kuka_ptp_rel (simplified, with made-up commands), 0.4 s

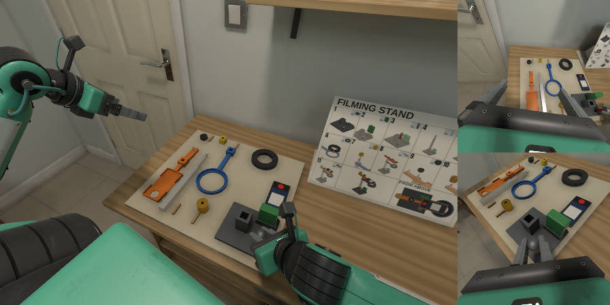R joints 53 17 -84 130 -155 73 45, 379 132 88, 37 63 -68, 87 -50 1, 22. L joints -34 56 76 134 -96 87 9, 374 535 310, 74 -5 -67, -6 -100 1, 110. Torso joints 603. Base. Head 34 42. Camera 120 48 601, 61 42 -67, 56 -83 0

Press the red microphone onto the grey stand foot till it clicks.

R: PTP_REL {A1 -0.22, A2 -0.09, A3 0.29, A4 0.14, A5 -0.34, A6 0.04, A7 0.37}
R: GRIP(0.3)
L: PTP_REL {A1 0.01, A2 0.14, A3 -0.03, A4 -0.07, A5 0.01, A6 0.00, A7 0.07}
